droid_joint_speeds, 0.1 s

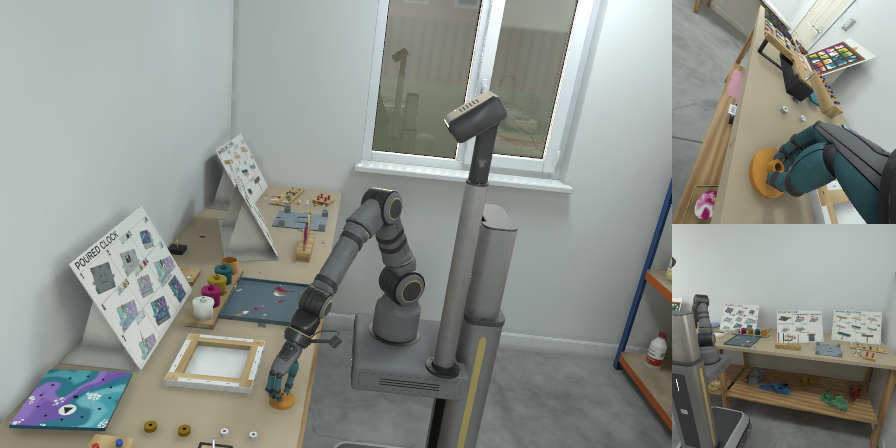R joints -29 17 25 116 -23 12 16, 335 376 841, 0 0 -100, 58 81 0, 11, tips 13 27 105, 18 52 105, 4 49 105. Torso joints 446. Base. Camera 228 1388 1625, 2 -94 -34, -99 -6 9

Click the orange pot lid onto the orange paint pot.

[0.57, -0.39, 0.54, -0.20, 0.68, 0.58, -0.60, 1.00, 0.000, 0.000, 0.000, 0.000, 0.000, 0.000, 0.000, 0.000, 0.000, 0.000, 0.000, 0.000, 0.00]
